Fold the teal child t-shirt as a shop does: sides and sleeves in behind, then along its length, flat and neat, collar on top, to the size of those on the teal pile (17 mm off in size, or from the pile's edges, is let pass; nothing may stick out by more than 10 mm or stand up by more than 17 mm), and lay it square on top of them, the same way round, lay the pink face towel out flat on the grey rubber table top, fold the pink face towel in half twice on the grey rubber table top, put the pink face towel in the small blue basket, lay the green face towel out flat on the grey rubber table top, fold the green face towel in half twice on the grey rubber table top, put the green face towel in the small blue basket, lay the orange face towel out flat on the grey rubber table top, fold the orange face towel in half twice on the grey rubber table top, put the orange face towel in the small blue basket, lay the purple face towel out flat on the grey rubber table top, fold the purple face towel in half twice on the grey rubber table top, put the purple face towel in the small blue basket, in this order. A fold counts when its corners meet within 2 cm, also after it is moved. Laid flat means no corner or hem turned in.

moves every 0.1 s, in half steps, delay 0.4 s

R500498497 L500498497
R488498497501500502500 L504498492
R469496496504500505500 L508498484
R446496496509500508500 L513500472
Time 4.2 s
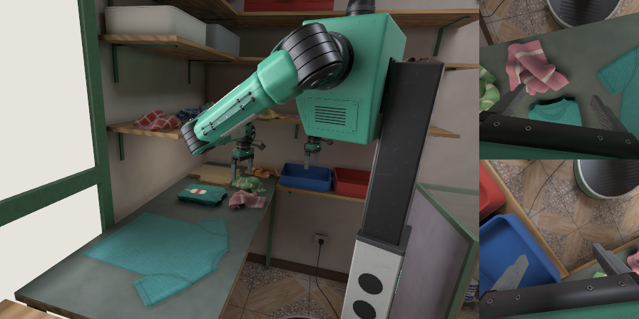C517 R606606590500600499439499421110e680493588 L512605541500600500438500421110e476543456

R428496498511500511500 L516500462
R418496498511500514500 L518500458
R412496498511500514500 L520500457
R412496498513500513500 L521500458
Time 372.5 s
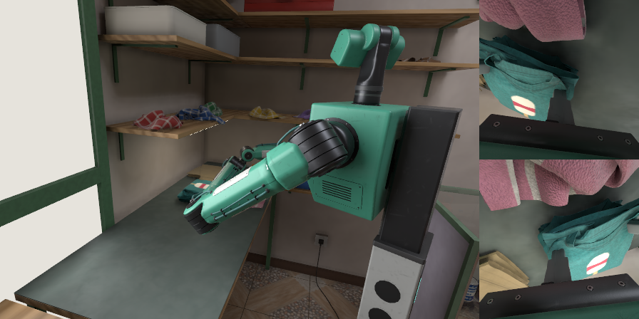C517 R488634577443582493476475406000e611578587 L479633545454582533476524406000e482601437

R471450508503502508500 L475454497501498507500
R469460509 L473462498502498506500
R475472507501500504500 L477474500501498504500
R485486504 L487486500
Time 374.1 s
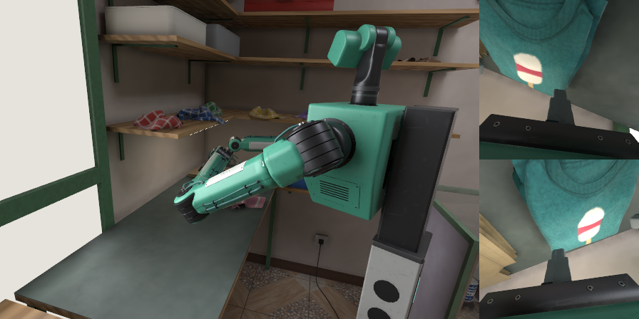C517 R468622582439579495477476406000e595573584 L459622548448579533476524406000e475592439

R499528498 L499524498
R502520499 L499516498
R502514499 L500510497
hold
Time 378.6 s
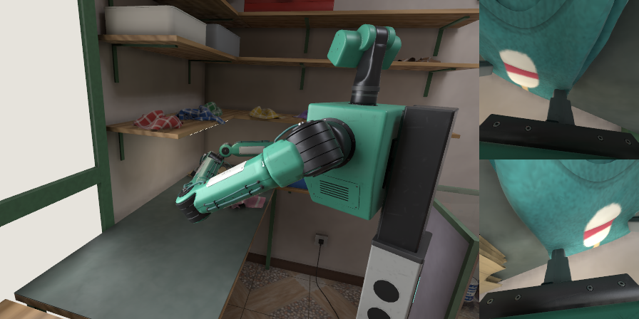C517 R458630584438578495477475406000e585576577 L451628552448578533476524406000e476593440

R560472489500498490500 L554474481495500491500e498496501
R582476482500498487500e558482536 L579476474494502489500e501500502
R597480475500496487500e567484537 L595480469493504488500e507510502
R602486474500496487500e570488532 L601486470493504488500e514516505
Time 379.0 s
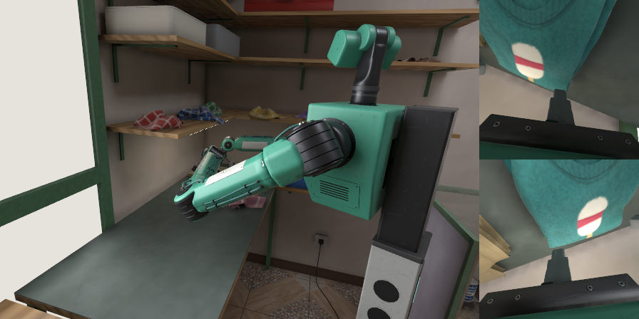C517 R462621584439579496476477406000e588573580 L454621550449579533476524406000e475591440

R597496475498496484500 L595496472493502488500e516518508
R587506475498496481500 L586506474492502483500e519518508
R580518476498496481500 L578516477491504482500e521522507
R576528477498496481500 L574524478492504483500e523524507
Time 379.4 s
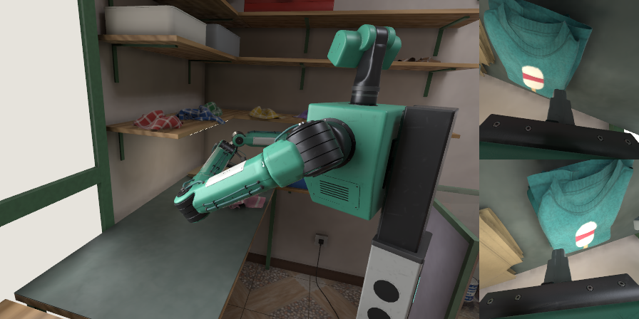C517 R480617580446584495477479405000e601569588 L471617544456584530476522405000e475592439

R568530480499496483500 L564528481493502485500e521524504
R549522485499498486500 L547524486496502488500
R528516491 L527516492497502492500
R511508494 L511508494
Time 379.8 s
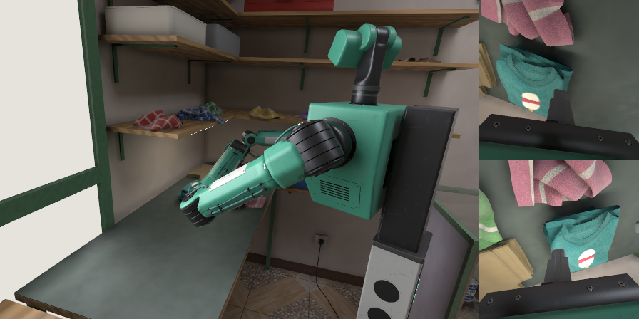C517 R497618576456590493476481405000e614567592 L487618540465590527477519405000e479596440

L503500498
R500498497
hold
R499502498500500497500 L496504498499500498500
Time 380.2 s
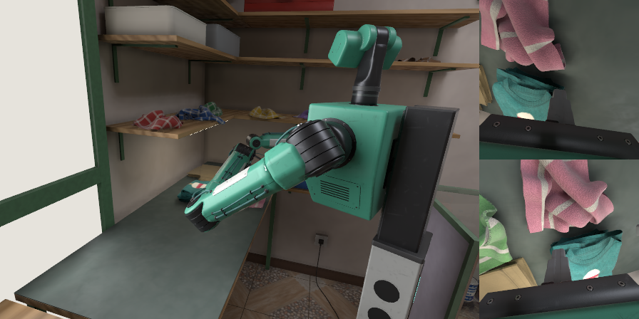C517 R508624573465593492476483404000e619568593 L498624537474594524476518404000e483601440

R496514495502498493500 L492514496496500495500
R494528495503498490500 L488526494495500494500
R493536498501498489500 L488534494494502492500
R495540496501498489500 L491538495495502494500
R498542497 L496540495
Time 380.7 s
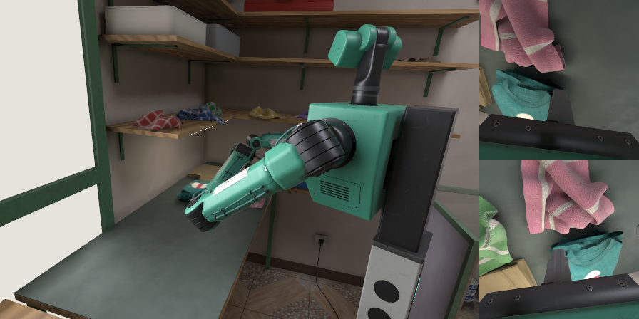C517 R508624573466594492476483404000e619568593 L498624537474594523476517404000e483601441

R499532498 L499532496
R497514502 L496514498
R493502501 L493502501500500500500
R490498500 L490498500
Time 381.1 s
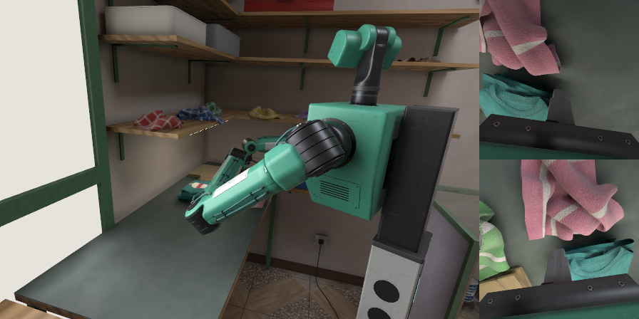C517 R507631573473596492477486404000e613570591 L495630537479596520476514404000e484602439

R486498501 L487498503
R484498502 L484498502
R485496504 L484498502
R490496503 L488498501
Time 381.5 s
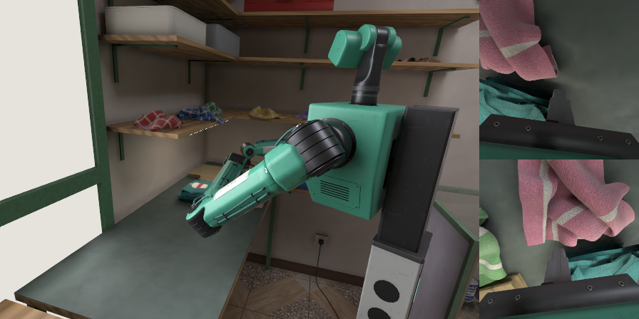C517 R505637573474596493477486404000e612573590 L494636537480596519476514404000e484604438

R494498499 L493498501
R497498500
hold
hold
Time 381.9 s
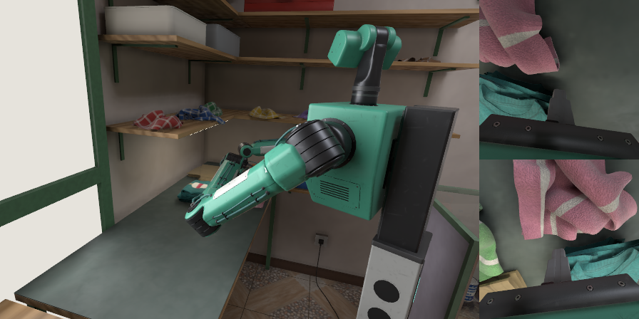C517 R502637574474596493476486404000e609573589 L491636537480596519477514404000e484603438

hold
hold
hold
hold
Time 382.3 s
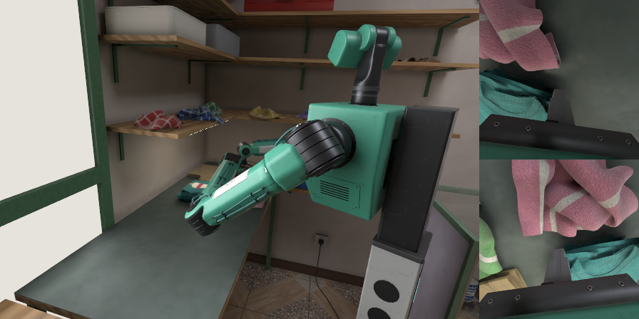C517 R501637575474596493477486404000e608573589 L490636538480596519477514404000e483603438

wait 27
R512496493 L512496496
R523492490501502502500 L524492492500502500500
R524486492 L525486490498506504500e495492504
R519482492 L517478492495512506510
R514478495498500501500 L507462492495520509508
R508478494e505486506 L501450492493526513510
R505478496 L498446494491530515500
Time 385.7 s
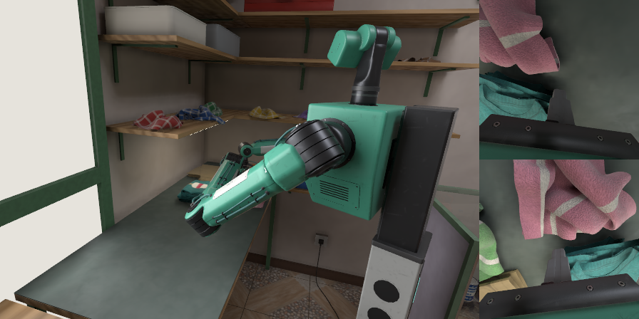C517 R503636574474596493476487404000e610573590 L492636537480596519476514404000e484603438

R503480498 L498452494493530513504
R503486498 L498466497497530512500
L493478501503530510504
L486486505508532507500
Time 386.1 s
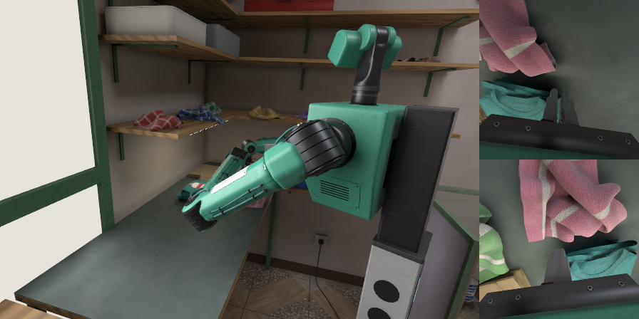C517 R506633573473596493476486404000e614570591 L495630536476595518465509407006e480598440

L481488508511532507505
L475488510511532507500
R500498497 L467488513511530507505
L461490515511530507500
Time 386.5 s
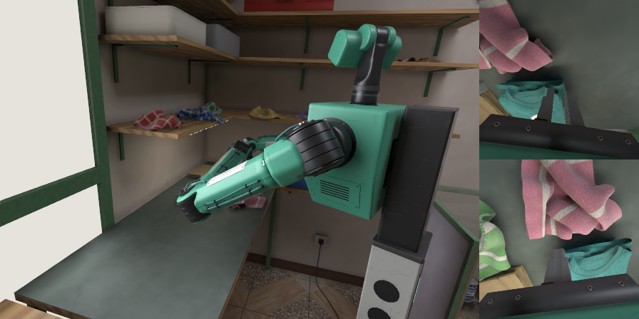C517 R507630573473596493476486404000e614569592 L494621536471593522441501419018e476593440

L459492516511532507504
L457492516511532507500
L454492516509532505505
L452494517508532507500e480476478
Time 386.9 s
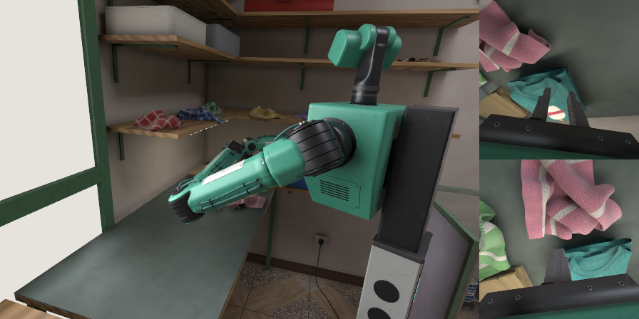C517 R507630573473596493476486404000e614569592 L488618538473589536424503436028e471590433

L452496517511532507504
R502496499 L454496518512532506500
L454496518511532504500
L453498524510530503500
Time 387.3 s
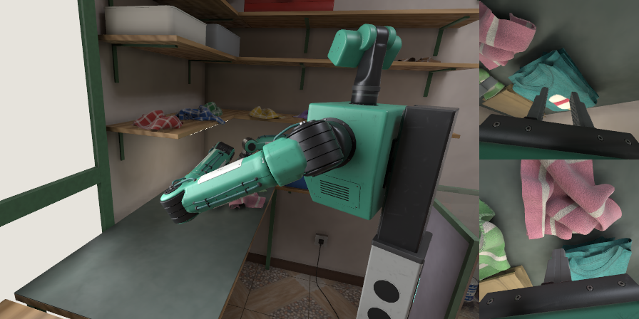C517 R507630573473596493476486404000e614569592 L478617542479585548410502456037e468586427

L451504531511530501503
L448508541513532500500
L446512547511532501500
L445514553511532501500
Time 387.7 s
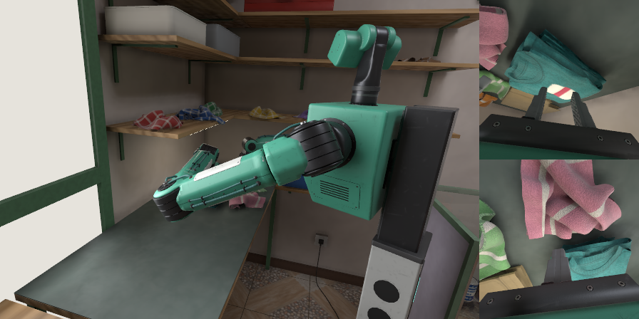C517 R507629573473596493476486404000e614569592 L468617547489580558402501480041e464582423

R502496499 L447514552511532501500
L458512540508524501500
L471508528506516501503
L487504513503508500500
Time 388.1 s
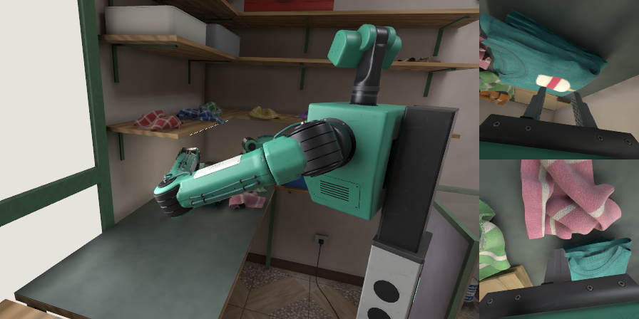C517 R507629573473596493476486404000e614569592 L456619556503575566400501504044e464581427

hold
L503498498
hold
hold
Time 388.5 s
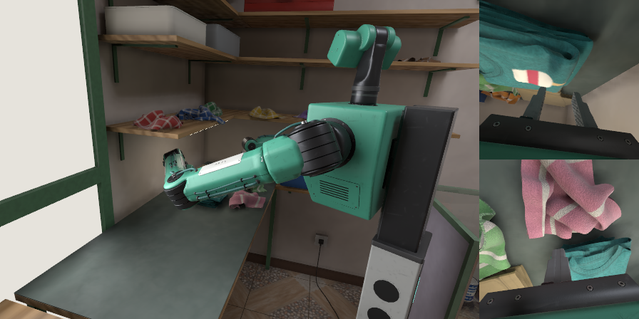C517 R507629573473596493476486404000e614569592 L446621565516571569403500522047e468581439

hold
hold
L499502506498502497494
L498508514494502492485
L499516516490500490500
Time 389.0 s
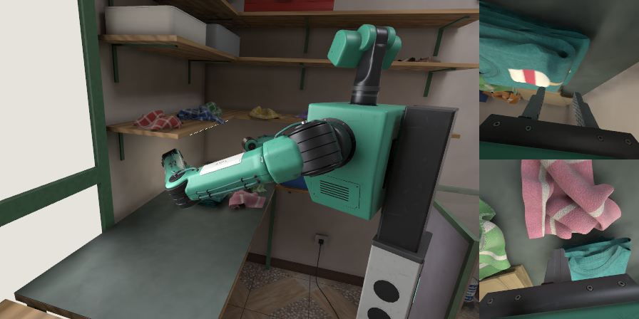C517 R507629573473596493476486404000e614569592 L445622566516571569403500523047e469581440

L500520513489500489500
L501520507494500492500
L503522500498500497500
L503524498
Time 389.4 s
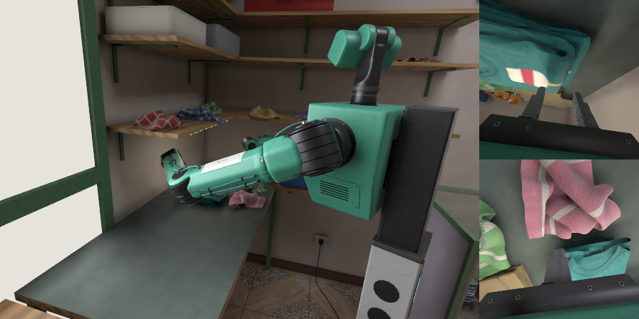C517 R507629573473596493476486404000e614569592 L445623568520572566403505524047e470580444

L502524499
L502520499
L503514498
hold
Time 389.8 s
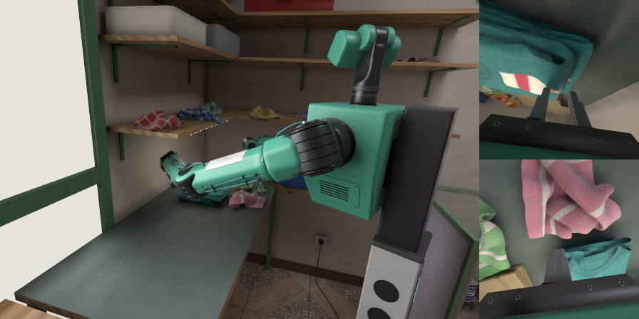C517 R507629573473596493476486404000e614569592 L445629570524574563403511524032e473579451

hold
hold
L500500497
L502500496500500500494
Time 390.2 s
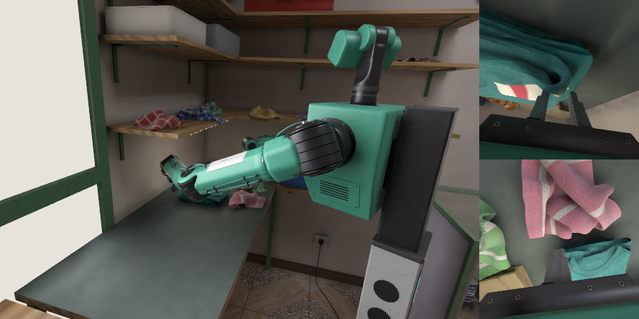C517 R507629573473596493476486404000e614569592 L445632570524574563403511524032e475581453

L505500496
L506500495498500501493
L508500494
L508500494498498501492
L508502494
L508502494500500500495
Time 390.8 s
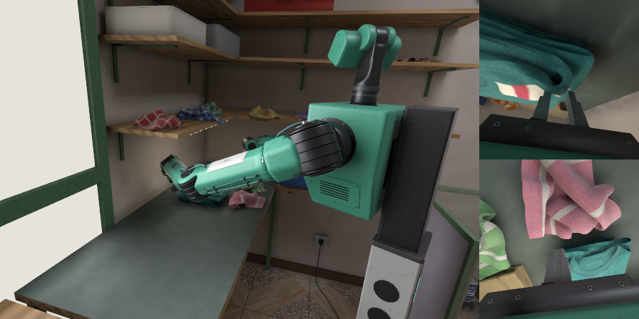C517 R507629573473596493476486404000e614569592 L445632570524574563403511524026e475581453

L508502494
L508502494
hold
hold
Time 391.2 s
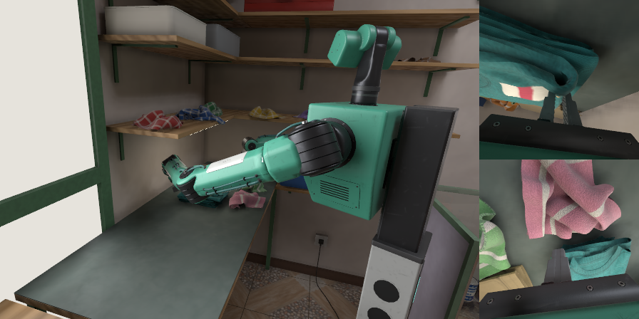C517 R507629573473596493476486404000e614569592 L446632570523574563403510523013e474582451

hold
hold
hold
hold
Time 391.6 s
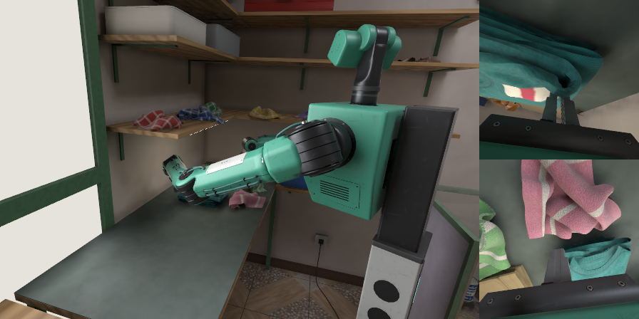C517 R507629573473596493476486404000e614569592 L448632569523574563403510523008e474582450

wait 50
L500496497
L500492497
L499492498
L496494498
L493496498
L492496499
L488498501
L488498501
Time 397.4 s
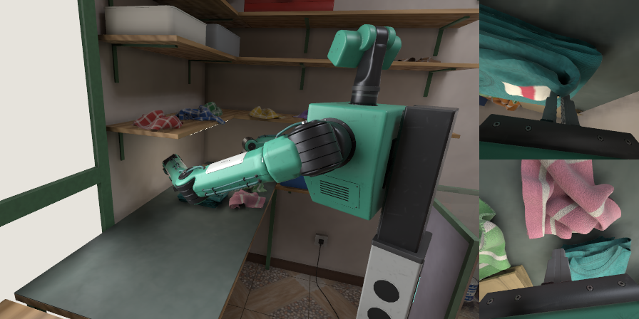C517 R507629573473596493476486404000e614569592 L447631570523574563403510523008e474582450

L493496501
L498496497
hold
hold
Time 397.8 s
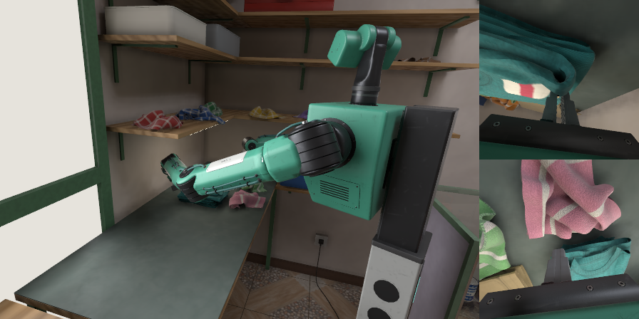C517 R507629573473596493476486404000e614569592 L445631570523574563403510523008e475581452

hold
hold
L499496498
L494496499
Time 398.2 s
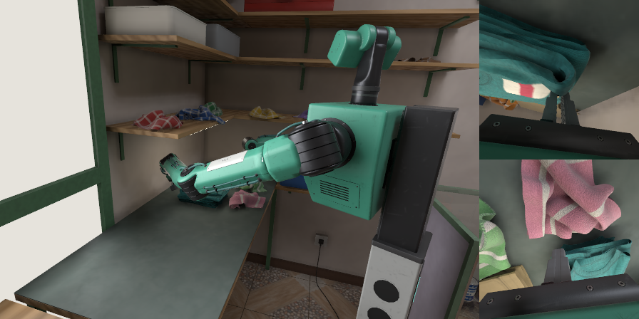C517 R507629573473596493476486404000e614569592 L444631570523574563403510523008e475580453

L493496501
L494496499
L494494499
L496494498502500499500
L499496498
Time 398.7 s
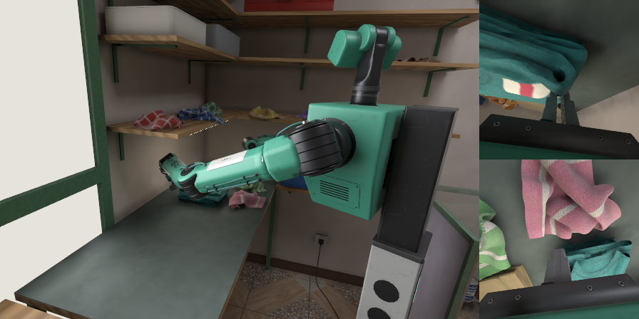C517 R507629573473596493476486404000e614569592 L443631570523574563403510523008e475580454

hold
hold
hold
hold
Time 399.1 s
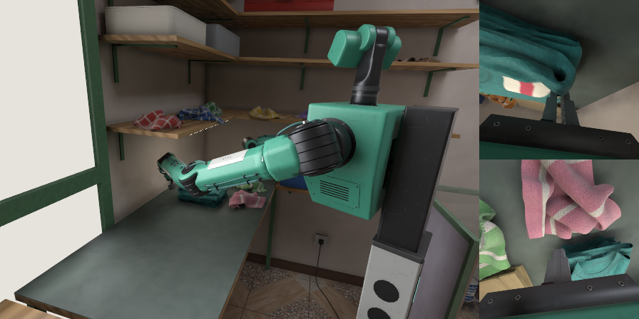C517 R507629573473596493476486404000e614569592 L441630571524574563403511523008e475578455

hold
L502496496
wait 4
L502498496
L504500495
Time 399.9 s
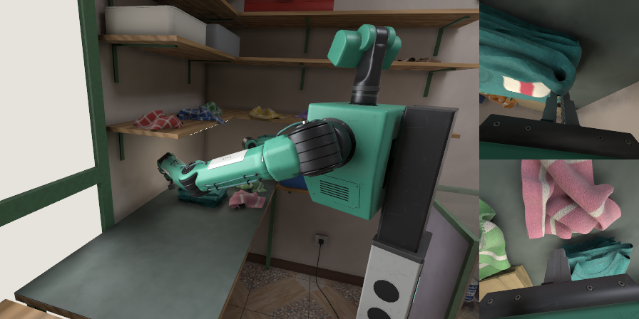C517 R507629573473596493476486404000e614569592 L441630571524574563403511523008e475578455

L505502496498500501504
L502502496
L499500498500500500521
L493496501
L490490500501500502500
L491478495501500504500
L497466490501500507503e484488482
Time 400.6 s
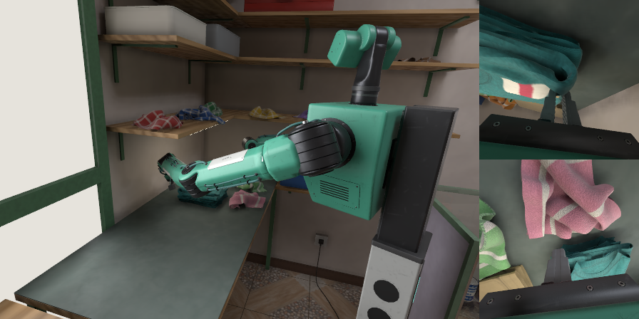C517 R507629573473596493476486404000e614569592 L442631571523574563403511523012e476579455

L501460482502500509500e474490467
L503460475503500508500
L509466463503500508500
L514472453502500506500
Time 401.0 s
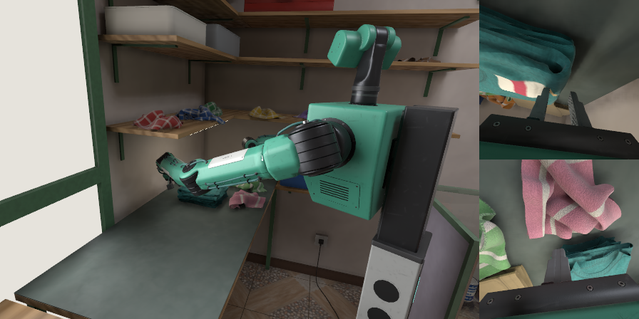C517 R507629573473596493476486404000e614569592 L439629571522574563403509523033e475577456

L516478455502500506500
L514486466
L509494483
L504496495
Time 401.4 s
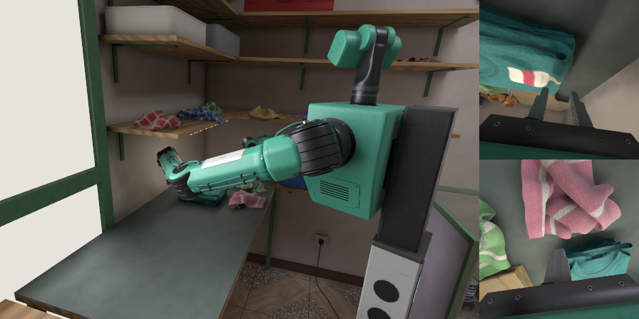C517 R507629573473596493476486404000e614569592 L440622566518575564403503523036e469577445

hold
hold
hold
hold
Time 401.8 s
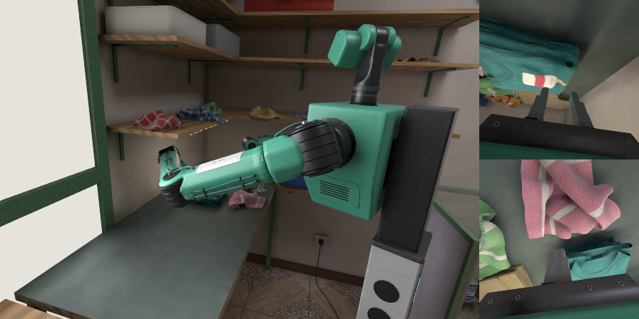C517 R507629573473596493476486404000e614569592 L443619559515574565403500523036e465578435

L504504489498500501500
L505512481
L505522474497500502500
L508526474496500501500
L509528483
